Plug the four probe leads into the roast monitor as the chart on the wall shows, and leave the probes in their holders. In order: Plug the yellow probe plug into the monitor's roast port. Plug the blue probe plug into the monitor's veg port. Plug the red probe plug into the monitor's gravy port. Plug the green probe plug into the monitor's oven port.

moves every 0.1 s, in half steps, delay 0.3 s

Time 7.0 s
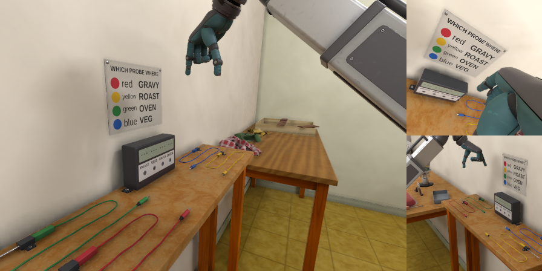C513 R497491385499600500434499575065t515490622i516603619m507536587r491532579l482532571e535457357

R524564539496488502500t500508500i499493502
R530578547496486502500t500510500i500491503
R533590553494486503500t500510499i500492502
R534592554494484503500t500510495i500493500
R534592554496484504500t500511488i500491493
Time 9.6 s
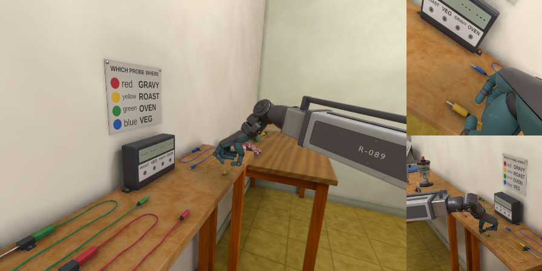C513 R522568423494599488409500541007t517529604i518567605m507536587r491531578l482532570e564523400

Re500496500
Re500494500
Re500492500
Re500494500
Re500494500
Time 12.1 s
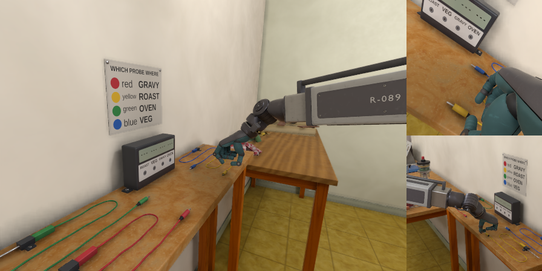C513 R522568424494599488409500541007t517529604i518567605m507536587r491531578l482532570e564514400

hold
hold
R494518497500502500500
R490536493
R491540495
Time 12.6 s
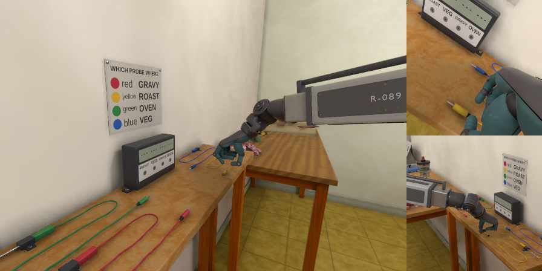C513 R522568423494599487409500541007t517529604i518567605m507536587r491531578l482532570e564514400

R497532497
R500518500
hold
hold
hold
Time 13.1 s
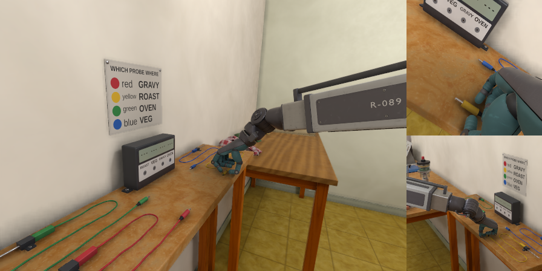C513 R521576422494599488409500542007t517529604i518567605m507536587r491531578l482532570e563520399

R499502501
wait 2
R500502503i500500501
hold
Rt500502500i500499501
Rt500505500i500496500
Ri500495500
Rt500504500
Ri501495499
Ri501495499
Rt500502500i501495499
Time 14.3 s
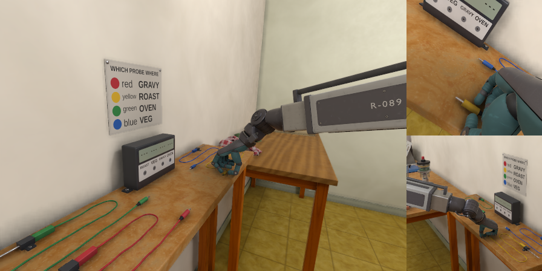C513 R521576422494599488409500542002t517533604i518563605m507536587r491531578l482532570e563521399

Rt500503500i500499500
Rt500501499i500498499m500500499r500500499
Rt501503498i501496497m500499497r500499496l501500498
R499500501499502501500t501504497i501494496m500498496l502499496
R497484497499504501500m500498496r500499496
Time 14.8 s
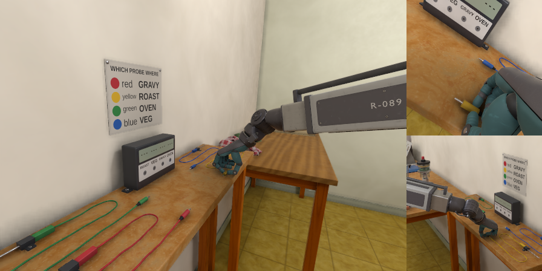C513 R521576422494599488409500542000t517535604i519557604m507536587r491531578l482532570e563521399

R494470495500506500500t500506497i501493496m500498496r500499496l502500496
R484466488500516500500m500498496r500499496l501499496
R475472482500524500500m500499496r500499496l501499496
R471478478500528500500m500499496r500499496l501499496
R472482477500528500500m500499496r500499496l501500497
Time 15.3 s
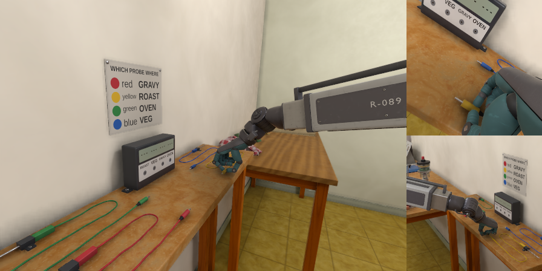C513 R520573422494599487410500544000t518537603i519557603m507534582r492530574l483531566e563519398

R474484478500528500500m500499496r500499496l501500497
R474484481500526500500m500499496r500499496
R475486482500524500500
R477488481500524500500m500500497r500500496l500501499
R478490482500524500500
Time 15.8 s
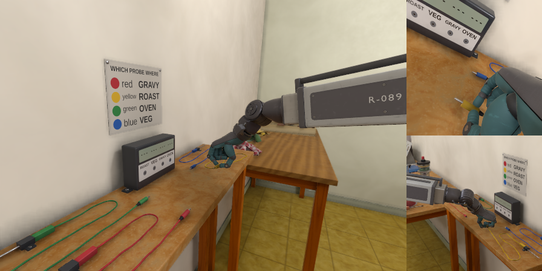C513 R513567416491599489423500564000t518537604i519557603m507532576r492529569l484530559e557514387

R477490484500524500500
R477490484500522500500m500501498r500500497
R477490481500522500500
R477492481500524500500
R477494481501524501500
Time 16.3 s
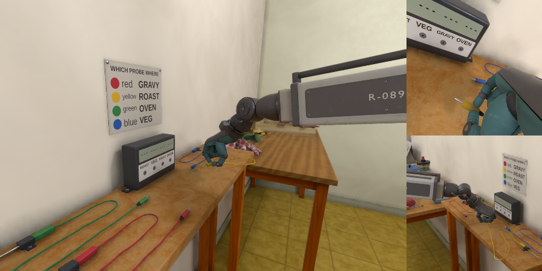C513 R507564411489599491439500579000t518537604i519557603m507532572r492528565l483531557e550511378

R475494482501524501500
R475494482500526500500
R474496481500528500500
R472496480500528500500
R472498477500528500500
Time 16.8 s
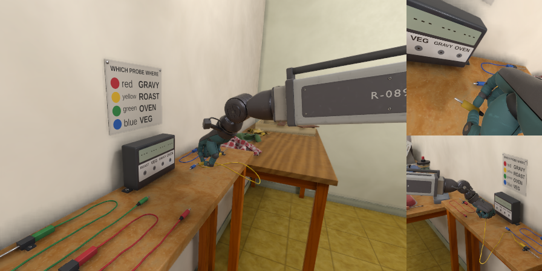C513 R501562406487599494456499590000t518537604i519557603m507533570r492528565l483531557e542509370

R471498476500530500500
R467500474500532500500
R465502473500536500500
R464506472500538500500
R462508470500538500500
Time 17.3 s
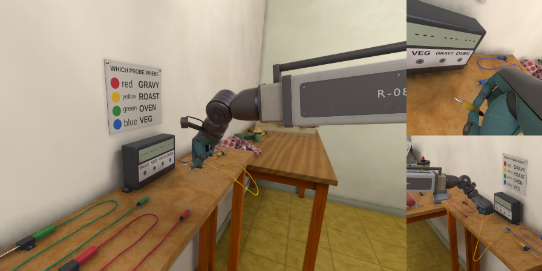C513 R494561400486599498480500598000t518537604i519557603m507533570r492528565l483531557e531509361

R459508470500538500500
R459508470500538500500
R462508470500538500500
R465508473497534500500
R472506480497528500500
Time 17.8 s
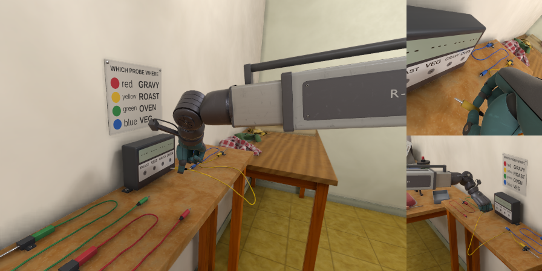C513 R484563392486599503514499599000t518537604i519557603m507533570r492528565l483531557e514510353

R480504487500520500500
R490502493500510500500
hold
hold
hold
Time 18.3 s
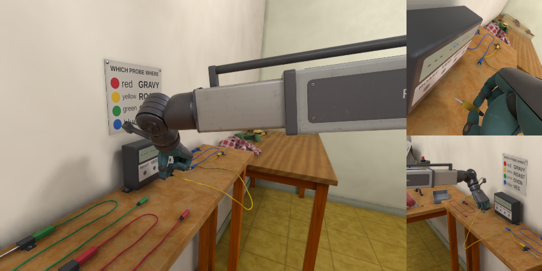C513 R476565385487599506540500591000t518537604i519557603m507533570r492528565l483531557e498512347

hold
hold
R502500504
hold
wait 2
R479506508500504500500
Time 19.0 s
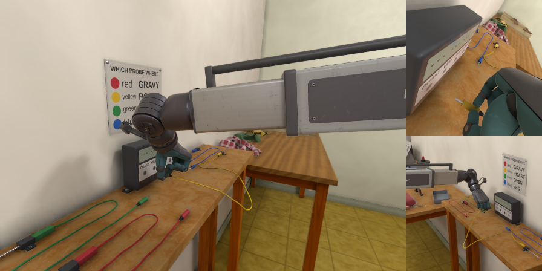C513 R475565385487599506541500591000t518537604i519557603m507533570r492528565l483531557e498512347

R458512513499508499500
R452510516
R462506517500504500500
R474502514
R482500511
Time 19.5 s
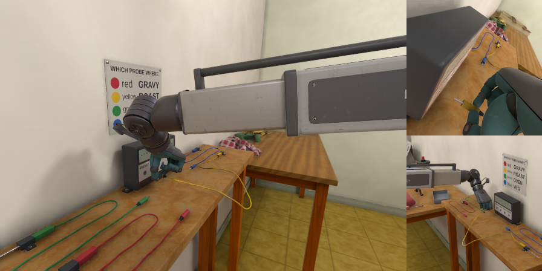C513 R470566386488599506545500590000t518537604i519557603m507533570r492528565l483531557e492513349

hold
hold
hold
R497500503500504500500t501507495i502491495r500501499
R496500504500506500500t502513491i503486491m500500502l501500502
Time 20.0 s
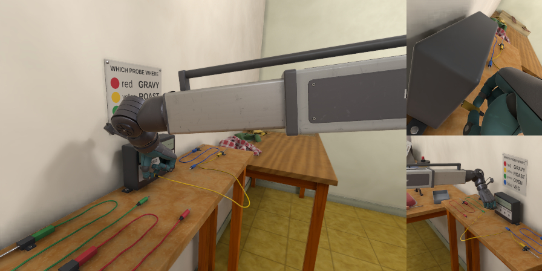C513 R465567389488599506546500589000t517537604i519557603m507533570r492528565l483531557e485514351

R493500504500508500500t503518487i504482487m500500501
R492500506500508500500l500500501
R489500506t504519486i504483487m500500499r499500498
R488500507
R489500509l501500500
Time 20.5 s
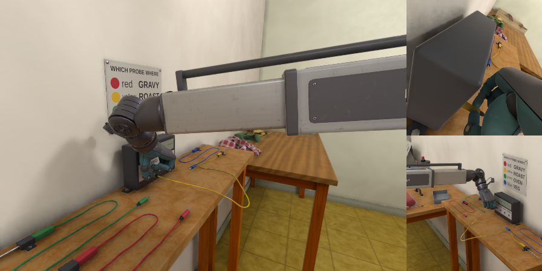C513 R464567389488599507550500587000t516538604i520555603m507533571r492529565l483531557e484514352

R488500510
R485502510
R483502509
R482502511i504482486m500500499
R483502509499500499500
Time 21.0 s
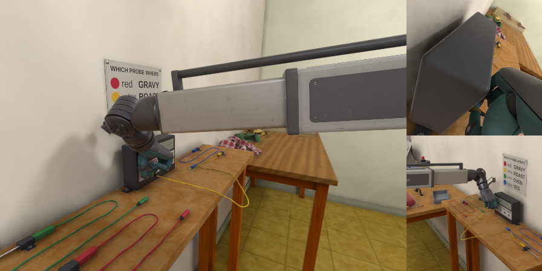C513 R463566390488599508551500586000t515538604i519556603m507533570r492529564l483531557e482514352

R486502509
hold
hold
R497502503
R506502500
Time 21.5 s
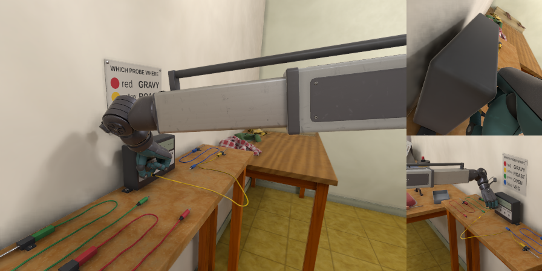C513 R462566390488599507551500586000t514538604i519556603m507533570r492529564l483531557e480514353

R506502500
hold
R501500501
hold
hold
hold
